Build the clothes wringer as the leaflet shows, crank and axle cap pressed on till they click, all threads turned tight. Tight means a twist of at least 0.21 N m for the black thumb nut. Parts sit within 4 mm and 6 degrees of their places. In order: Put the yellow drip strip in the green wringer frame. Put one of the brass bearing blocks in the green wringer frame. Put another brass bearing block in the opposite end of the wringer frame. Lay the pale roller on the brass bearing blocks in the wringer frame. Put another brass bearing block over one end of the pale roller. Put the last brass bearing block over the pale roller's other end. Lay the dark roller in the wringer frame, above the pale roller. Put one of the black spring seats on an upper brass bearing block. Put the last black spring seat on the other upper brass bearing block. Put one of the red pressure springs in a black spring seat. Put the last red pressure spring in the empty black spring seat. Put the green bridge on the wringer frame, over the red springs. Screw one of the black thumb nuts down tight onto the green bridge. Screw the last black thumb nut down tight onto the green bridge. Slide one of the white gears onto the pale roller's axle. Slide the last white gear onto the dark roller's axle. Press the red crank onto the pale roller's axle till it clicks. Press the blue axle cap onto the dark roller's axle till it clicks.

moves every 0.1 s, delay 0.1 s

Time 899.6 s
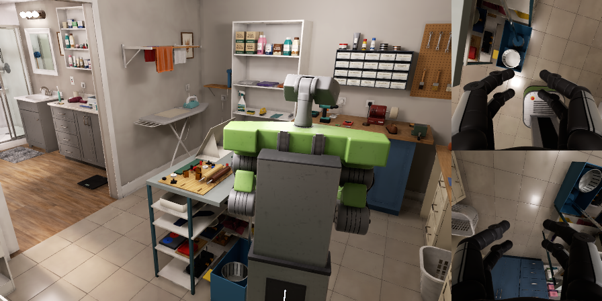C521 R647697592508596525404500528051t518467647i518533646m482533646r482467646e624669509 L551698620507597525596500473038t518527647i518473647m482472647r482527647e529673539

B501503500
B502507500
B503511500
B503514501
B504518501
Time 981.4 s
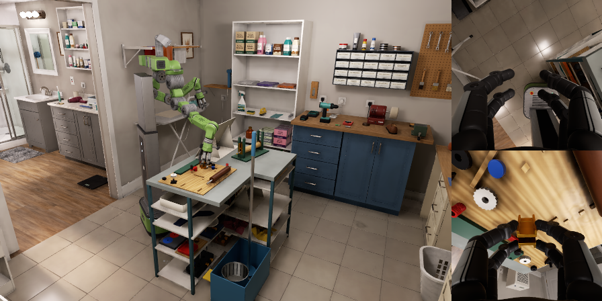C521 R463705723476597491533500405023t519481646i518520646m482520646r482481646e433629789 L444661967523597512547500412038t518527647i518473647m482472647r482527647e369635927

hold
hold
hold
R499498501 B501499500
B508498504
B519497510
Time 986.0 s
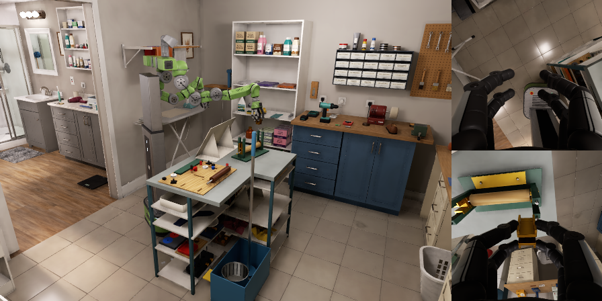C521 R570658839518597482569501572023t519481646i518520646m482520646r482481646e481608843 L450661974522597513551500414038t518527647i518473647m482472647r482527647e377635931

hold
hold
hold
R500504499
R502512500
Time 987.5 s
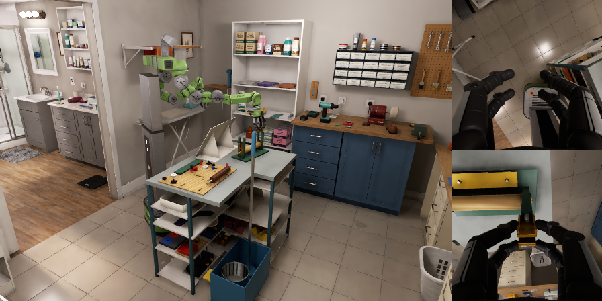C521 R573676841520597483566499575023t519481646i518520646m482520646r482481646e483613844 L450661974522597513551500414038t518527647i518473647m482472647r482527647e377635930

hold
R498497500
hold
R498499500t499517494i500473488m500474489r500525489e501494500
R498505500t499514495i500477490m500479491r500521491e502497500 Le501497500
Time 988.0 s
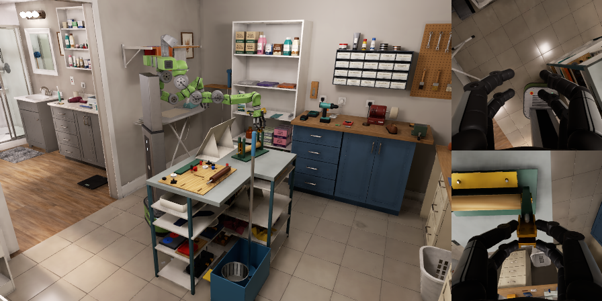C521 R573676841520597483566499575023t519481646i518520646m482520646r482481646e483613844 L450661974522597513551500414038t518527647i518473647m482472647r482527647e377634930

R498513500t500511496i500481492m500482493r500517493
R498526500t500510497i500483494m500485495r500515495
R498535500t500509497i500485495m500486495r500514495
R498536499t500508498i500486496m500487496r500513496
R498529499i500487496m500488496r500512496
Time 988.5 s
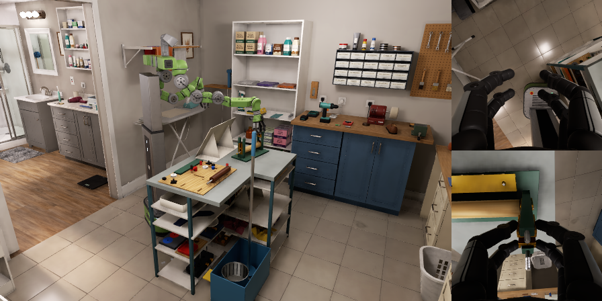C521 R573690841520597483566499575024t518480646i518520647m482520646r482480646e484616844 L450661974522597513551500414038t518527647i518473647m482472647r482527647e376634930

R498517500t500507498m500489496r500511496
R498508500i500488496
Rr500510497
Rm500489497
Rt500506498
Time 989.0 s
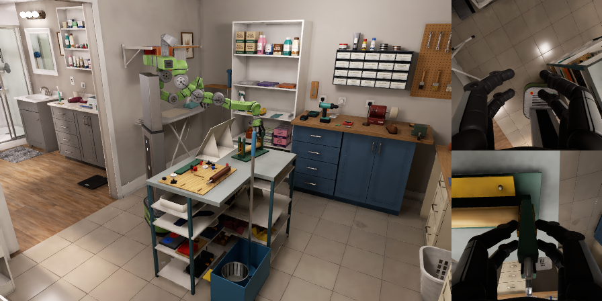C521 R573695841520597483566499575024t519480647i518520647m482521646r482480646e485618844 L450661974522597513551500414038t518527647i518473647m482472647r482527647e376634930

hold
Rm500490497
Rr500510497
R498499499t500503499i500494498m500495498r500505498
Rt500501500i500499500m500499500r500501500
Rt500499500i500501500m500501500r500499500
Rt500498500i500501500m500501500r500498500
Rt500497500i500502500m500502500r500498500
Rt500497500i500502500m500502500r500497500
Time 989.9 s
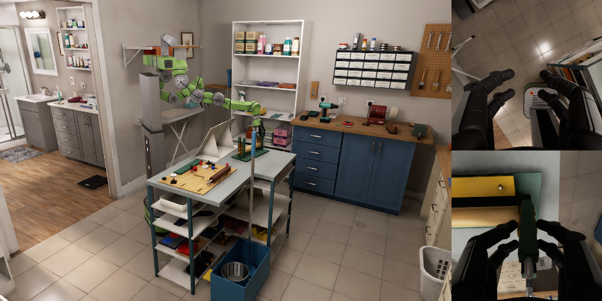C521 R573695841520596483566499575029t519478647i518523647m482523647r482478647e485618844 L450661974522597513551500414038t518527647i518473647m482472647r482527647e376634930

Rt500495500i500506500m500506500r500495500
Ri500504500m500504500r500495500
R498498501
Ri500501499
R498495501i500500499
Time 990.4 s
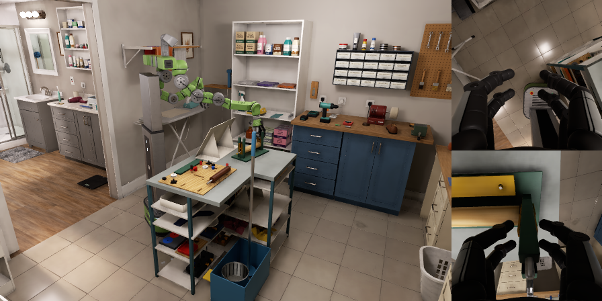C521 R573696841520597483566499575039t519473647i518527647m482528647r482473647e485618844 L450661974522597513551500414038t518527647i518473647m482472647r482527647e376634930

R498490500
R498478500
R498462500
R498447499
R497440498
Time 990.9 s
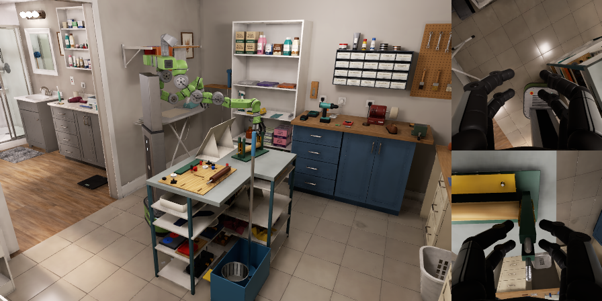C521 R573684841521596483566499575039t519473647i518527646m482528647r482473647e483614844 L450661974522597513551500414038t518527647i518473647m482472647r482527647e376634930

R492445490501503500500t500495500i500505500m500504500r500495500
R484459478503507500500
R475478463504511501500r500496500
R468493451504514500500e478512477 Le501499501
R463502444505516500500e472516475
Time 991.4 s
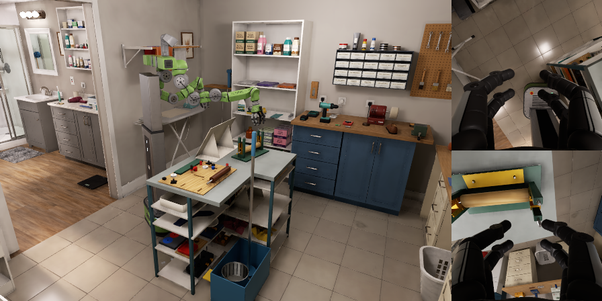C521 R566664830520597485573496568048t519468647i518532646m482531647r482468647e475612837 L450661974522597513551500414038t518527647i518473647m482472647r482527647e376634930

R461504442505516499500e472516475
R462503443505516499500
R462505444504516499500
R463507445504517498500
R463512446504516498500
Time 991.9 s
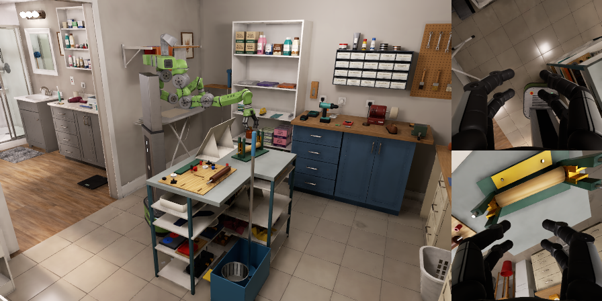C521 R550666804519598488588489546048t519468647i518532646m482531647r482468647e463617827 L450661974522597513551500414038t518527647i518473647m482472647r482527647e376633930

R464517447504516498500
R465521448504515498500
R465523448503515498500
R465524448503515497500
R465525449503515496500
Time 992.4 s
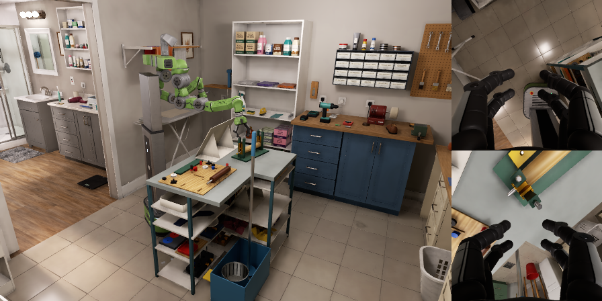C521 R530676773520598491597482516048t519468647i518532646m482531647r482468647e450625815 L450661974522597513551500414038t518527647i518473647m482472647r482527647e376633930

R465524449502515496500
R465524449502515496500
R465524449502515496500
R465524449502515496500
R465524449501515496500
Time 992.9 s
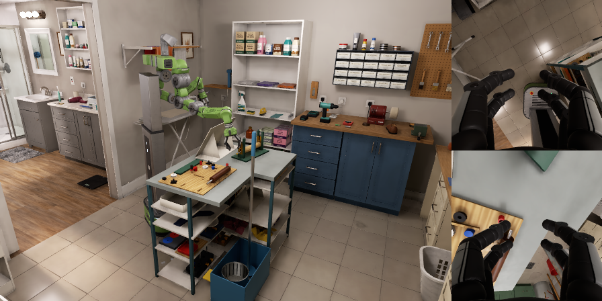C521 R513690746524597490596475489048t519468647i518532646m482531647r482468647e443630806 L450661974522597513551500414038t518527647i518473647m482472647r482527647e376633930

R465524449501515496500
R465524449501515496500
R466523449501515496500
R467523452500515496500
R472519460500512496500
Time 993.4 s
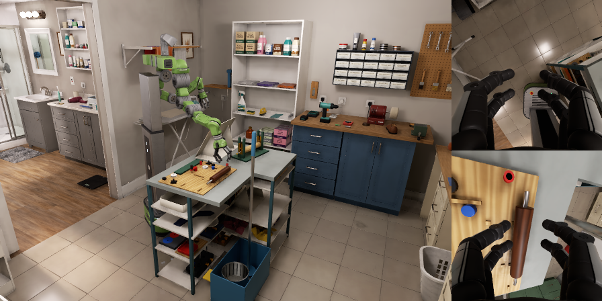C521 R498701722527595487589470466048t519468647i518532646m482531647r482468647e440631795 L450661974522597513551500414038t518527647i518473647m482472647r482527647e376633930

R480513472500508497500
R489506484499505498500
hold
R498499500
hold
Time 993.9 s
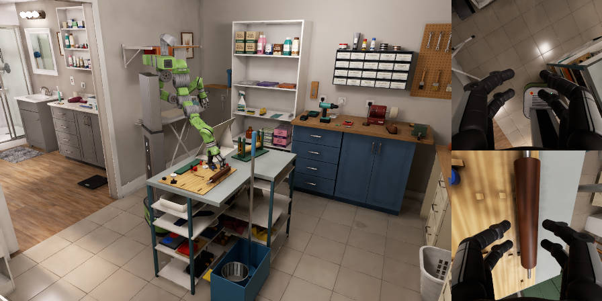C521 R489708709530594484582466454048t519468647i518532646m482531647r482468647e437631787 L450661974522597513551500414038t518527647i518473647m482472647r482527647e376633930

hold
hold
hold
R500499501
hold
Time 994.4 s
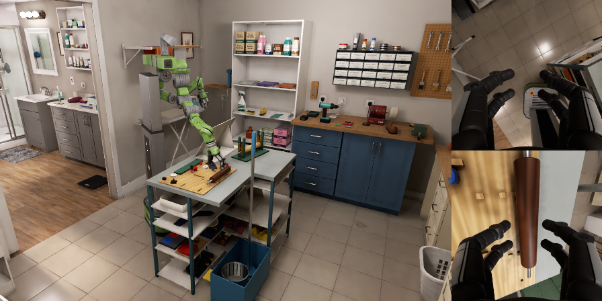C521 R489708709530594483582466454048t519468647i518532646m482531647r482468647e438631787 L450661974522597513551500414038t518527647i518473647m482472647r482527647e376633930

hold
hold
R501503500
R502507499
R505513498
R506517497
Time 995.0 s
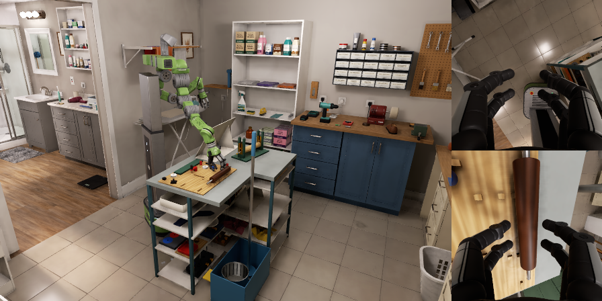C521 R490709708530594483582466454048t519468647i518532646m482531647r482468647e438631786 L450661974522597513551500414038t518527647i518473647m482472647r482527647e376633930

R506517497
R504514498
R502509499
R500505500
hold
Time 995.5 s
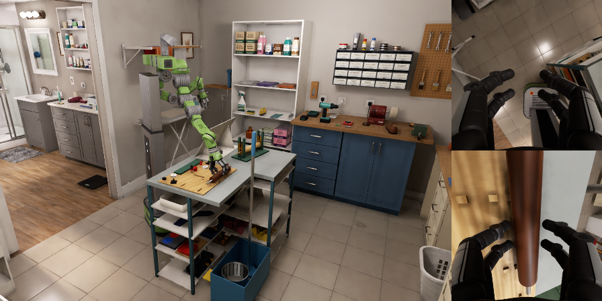C521 R493717707530594484582466454048t519468647i518532646m482531647r482468647e441630782 L450661974522597513551500414038t518527647i518473647m482472647r482527647e376633930

Rt500504500i500498500m500497500r500503500
Rt500506500i500495500m500495500r500505500
Rm500495500r500505500
Rt500506500i500495500m500498500r500505500
Rt500501500i500501500m500500499r500505500
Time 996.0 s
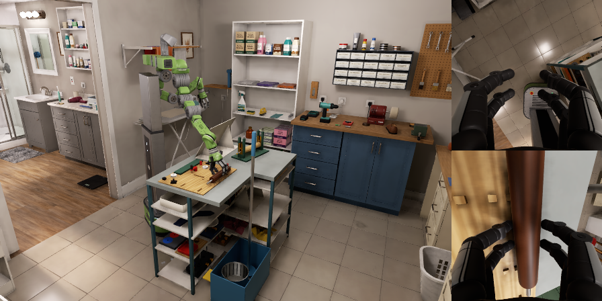C521 R493718707530594483582466454040t519473647i518529647m482529647r482472647e441630781 L450661974522597513551500414038t518527647i518473647m482472647r482527647e376633930

Rt500513496i500483495m500481494r500518495
Rt500525489i500465485m500463484r500534485
R500499500t500534483i500452475m500452474r500545475
Ri500454475
R499496500i500454476
R499493500
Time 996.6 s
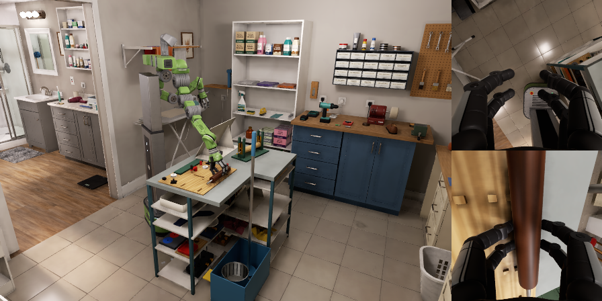C521 R493718707530594484582466454036t519476646i518527646m482527646r482475646e442630781 L450661974522597513551500414038t518527647i518473647m482472647r482527647e376633930

R499487500
R500480501
R503472505
R508468511500501500500
R518468522
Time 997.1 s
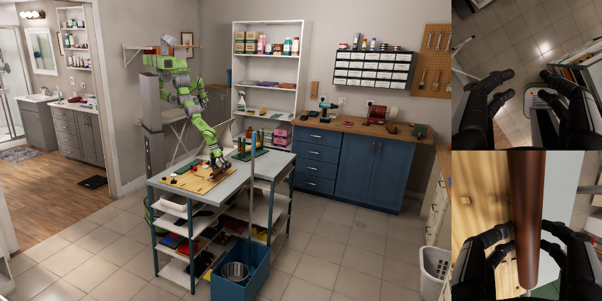C521 R495708709530594483582466453036t519476646i518527646m482527646r482475646e441629785 L450661974522597513551500414038t518527647i518473647m482472647r482527647e376633930

R527471532500502500500
R535472540500502500500
R537473544500503500500
R538473545500503500500
R536474546e510498524
